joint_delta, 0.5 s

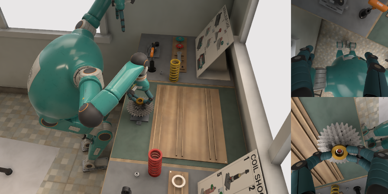R joints 126 124 -61 134 -57 103 84, 320 -361 91, 0 -1 -100, -78 63 0, 32, tips 0 -26 129, 12 23 131, -12 23 131. L joints 161 68 -63 112 -39 111 5, 313 119 251, 0 0 -100, 0 -100 0, 126, tips 0 75 145, 12 -74 147, -12 -74 147. Torso joints 258. Base. Camera 158 -1207 958, 16 70 -70, 98 -22 0

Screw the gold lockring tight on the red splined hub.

R515504480503497498631485t500515494i500487494m500487493 L499499500500499499500500 B500500500
